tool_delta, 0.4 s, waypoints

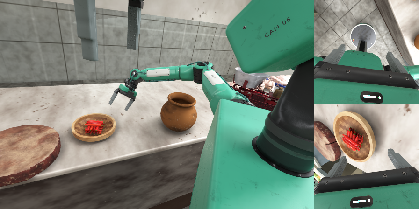R -169 499 843, -43 83 -34, 68 55 49, 110. L -65 56 290, 0 100 0, 37 0 93, 110. Camera 629, 6 48 87, 99 -12 0

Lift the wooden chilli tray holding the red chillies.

R507498501498503500500 L500500500500500500500
